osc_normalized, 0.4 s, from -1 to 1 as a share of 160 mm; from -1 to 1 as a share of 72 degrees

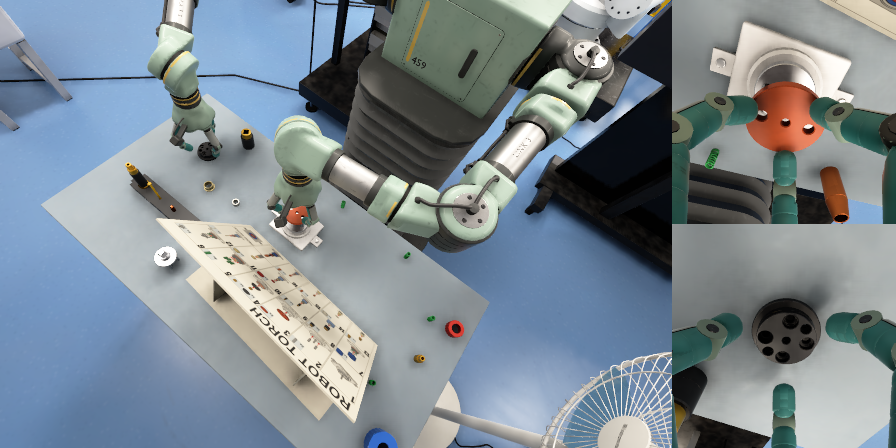R 461 -401 42, 0 1 -100, -4 -100 -1, 63, tips 0 -39 146, 34 20 146, -34 20 147. L 468 -72 93, 0 0 -100, 76 -65 0, 42, tips 0 28 146, 25 -14 146, -26 -14 146. Base. Camera 723 143 744, -40 -17 -90, -62 78 12

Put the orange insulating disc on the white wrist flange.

[0.000, 0.000, 0.000, 0.000, 0.000, 0.000, 0.11, 0.000, 0.000, 0.000, 0.000, 0.000, 0.000, 0.000, 0.000, 0.000, -0.006, 0.001, -0.053, 0.000, 0.000, 0.000, 0.62, 0.000, 0.000, 0.000, 0.000, 0.000, 0.000, 0.000, 0.000, 0.000, 0.000, 0.000, 0.000]
